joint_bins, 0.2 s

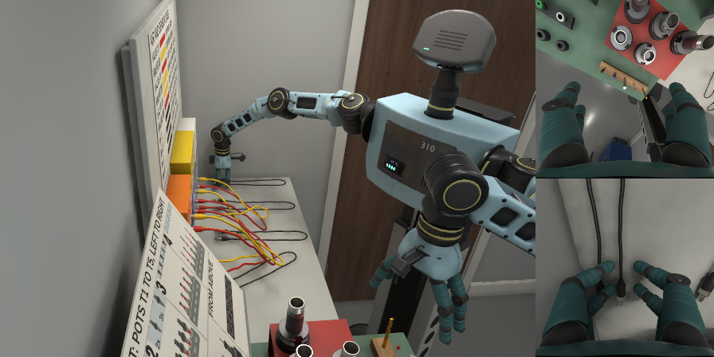R joints 59 82 -123 39 145 -53 -121, 219 -729 814, -2 1 -100, 51 86 0, 23, tips 19 -20 131, 19 19 131, -19 21 130, -19 -20 130. L joints 91 53 -65 97 -86 115 -46, 471 273 1174, 0 0 -100, 0 -100 0, 112, tips 19 66 131, 19 -66 131, -19 -66 131, -19 66 131. Torso joints 760. Base. Camera 952 484 1646, -54 -68 -49, -80 60 5

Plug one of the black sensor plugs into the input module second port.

124 126 129 123 132 126 125 0 128 135 126 128 119 124 128 118 124 128 138 124 128 128 128 128 128 128 128 255 128 128 128 128 128 128 128 128 128 128 128 128 128 128 128 128
